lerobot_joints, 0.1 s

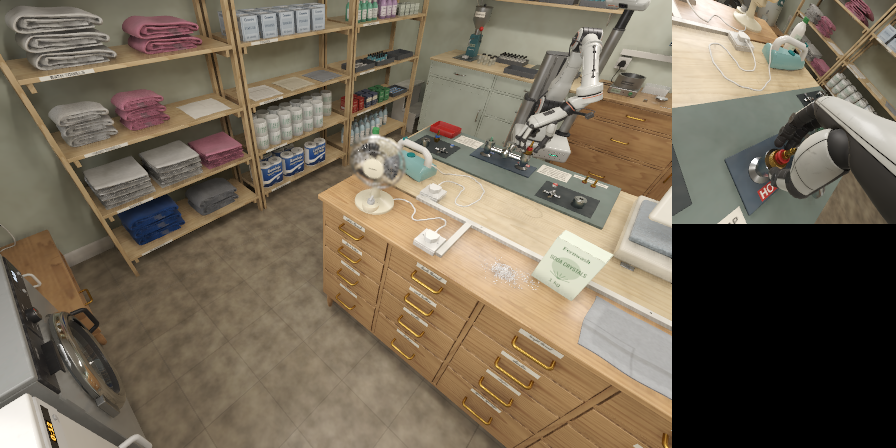R joints -3 5 109 -62 76 77, 576 -101 985, 2 0 -100, 22 -98 0, 36, tips 21 38 176, 34 95 178, 9 95 177, -14 57 94, -30 55 85. Torso joints 436. Base. Camera 2167 -426 1662, -69 -29 -66, -40 91 2
{"j1.pos": -2.9, "j2.pos": 4.8, "j3.pos": 109.0, "j4.pos": -62.2, "j5.pos": 75.9, "j6.pos": 77.1, "grip.pos": 26, "thumb_x.pos": 21.3, "thumb_y.pos": 38.0, "thumb_z.pos": 176.2, "index_x.pos": 34.2, "index_y.pos": 94.9, "index_z.pos": 177.7, "middle_x.pos": 9.3, "middle_y.pos": 95.3, "middle_z.pos": 177.5, "ring_x.pos": -14.1, "ring_y.pos": 56.9, "ring_z.pos": 94.0, "little_x.pos": -30.1, "little_y.pos": 55.3, "little_z.pos": 84.6, "t1.pos": 436.3, "forward.pos": 0.0, "left.pos": 0.0, "turn_left.pos": 0.0}

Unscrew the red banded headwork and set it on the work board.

{"j1.pos": -3.8, "j2.pos": 14.5, "j3.pos": 97.0, "j4.pos": -65.9, "j5.pos": 98.3, "j6.pos": 85.7, "grip.pos": 26, "thumb_x.pos": 21.2, "thumb_y.pos": 38.2, "thumb_z.pos": 176.2, "index_x.pos": 34.2, "index_y.pos": 94.7, "index_z.pos": 177.6, "middle_x.pos": 9.3, "middle_y.pos": 95.1, "middle_z.pos": 177.4, "ring_x.pos": -14.2, "ring_y.pos": 57.0, "ring_z.pos": 93.0, "little_x.pos": -29.7, "little_y.pos": 55.3, "little_z.pos": 84.8, "t1.pos": 436.3, "forward.pos": -0.1, "left.pos": 0.0, "turn_left.pos": 0.0}
